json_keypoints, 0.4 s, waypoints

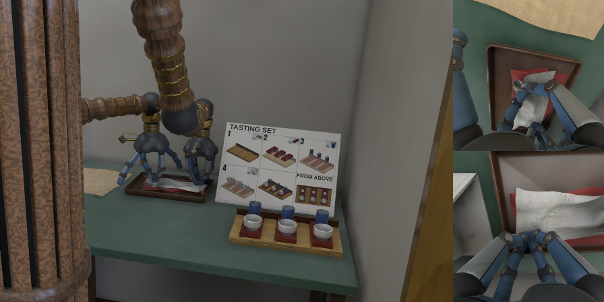R 754 -226 29, 0 0 -100, 71 70 0, 0, tips 0 -8 179, 11 0 180, 0 7 181, -11 0 180. L 690 -55 45, 0 -2 -100, 54 84 -2, 0, tips 0 5 175, 139 0 161, 0 -14 175, -139 0 161. Base. Camera -776 -558 617, 95 14 -28, 17 -98 6
{"right": {"points": [753.9, -226.4, 148.9, 746.7, -233.3, 28.9, 760.9, -219.2, 28.9], "thumb": [0.0, -7.8, 179.2], "index": [10.6, 0.0, 180.2], "middle": [-0.3, 7.3, 180.8], "ring": [-10.8, -0.5, 180.2]}, "left": {"points": [690.1, -52.3, 165.2, 695.0, -46.6, 45.1, 684.2, -63.4, 45.5], "thumb": [0.0, 5.5, 175.4], "index": [139.0, -0.2, 161.1], "middle": [0.3, -13.8, 174.8], "ring": [-138.9, -0.1, 161.3]}, "base": [0.0, 0.0, 0.000]}

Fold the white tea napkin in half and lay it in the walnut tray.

{"right": {"points": [754.0, -226.5, 148.4, 746.8, -233.4, 28.4, 761.0, -219.3, 28.4], "thumb": [0.0, 21.7, 158.5], "index": [-31.9, 0.1, 145.5], "middle": [-0.2, -35.5, 146.5], "ring": [31.5, -0.1, 146.4]}, "left": {"points": [700.6, -47.8, 172.6, 705.4, -42.0, 52.4, 694.6, -58.9, 52.8], "thumb": [0.0, -10.3, 164.2], "index": [139.8, -0.2, 160.2], "middle": [0.1, 0.2, 166.5], "ring": [-139.0, -0.1, 161.2]}, "base": [-0.1, 0.0, 0.000]}
